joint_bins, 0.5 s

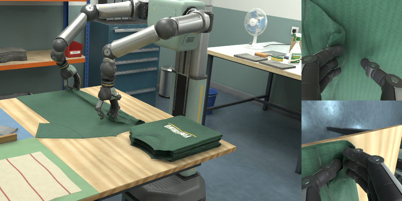R joints 89 22 -137 57 -78 42 -62, 492 -321 33, -53 0 -85, -85 1 53, 5, tips 0 -28 143, 23 -6 144, 0 -5 144, -23 -6 144. L joints 91 21 -120 76 -61 8 -33, 594 162 35, 0 0 -100, 100 1 0, 36, tips 0 26 145, 23 -23 147, 0 -27 146, -23 -27 146. Torso joints 771. Base. Camera 1603 1670 733, -61 -72 -32, -78 63 8

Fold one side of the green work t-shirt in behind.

134 145 142 152 139 104 144 42 128 124 128 128 130 128 128 130 129 128 130 129 126 125 127 120 129 131 124 62 128 128 128 128 128 128 128 130 128 128 130 128 128 128 128 128
